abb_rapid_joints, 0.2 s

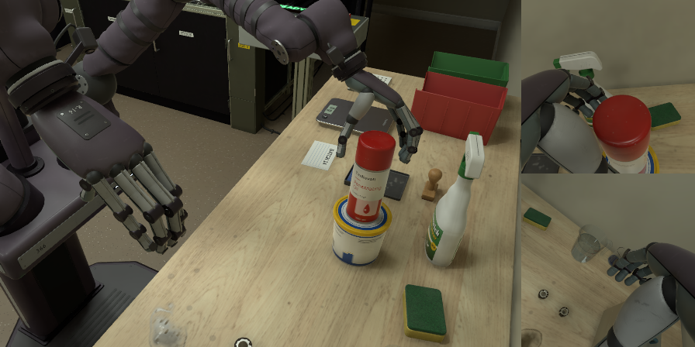R joints -16 3 2 98 -35 51 27, 584 -230 350, 0 0 -100, 100 0 0, 114, tips 15 -24 137, 21 109 141, 4 109 141, -13 110 136, -28 111 118. L joints 12 34 31 80 -55 38 65, 783 172 246, 14 -40 -91, -94 -35 0, 100, tips 15 15 139, 21 -99 140, 4 -99 141, -13 -100 136, -27 -103 121. Torso joints 541. Camera 889 -483 692, -36 70 -62, 89 46 0
T_ROB_R: MoveAbsJ [-15.9,2.7,2.0,98.4,-34.9,51.4,26.6], vmax, fine, tool0;
T_ROB_R: g_MoveTo 114.2;
T_ROB_R: Set_thumb [15.1,-24.4,137.4];
T_ROB_R: Set_index [21.1,109.2,140.6];
T_ROB_R: Set_middle [3.9,109.5,140.5];
T_ROB_R: Set_ring [-12.6,110.0,135.9];
T_ROB_R: Set_little [-28.1,111.1,118.2];
T_ROB_L: MoveAbsJ [11.5,34.0,30.5,79.8,-55.1,37.6,64.7], vmax, fine, tool0;
T_ROB_L: g_MoveTo 99.6;
T_ROB_L: Set_thumb [14.9,15.2,139.2];
T_ROB_L: Set_index [20.8,-99.5,140.4];
T_ROB_L: Set_middle [4.3,-99.3,140.7];
T_ROB_L: Set_ring [-12.7,-100.2,136.0];
T_ROB_L: Set_little [-27.4,-102.6,120.8];
Set_torso [540.7];

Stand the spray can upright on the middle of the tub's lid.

T_ROB_L: MoveAbsJ [13.1,31.9,34.4,74.3,-50.0,44.5,57.6], vmax, fine, tool0;
T_ROB_L: g_MoveTo 99.9;
T_ROB_L: Set_thumb [14.8,15.2,139.2];
T_ROB_L: Set_index [20.5,-100.2,139.9];
T_ROB_L: Set_ring [-12.7,-99.7,135.8];
T_ROB_L: Set_little [-27.3,-103.2,120.9];
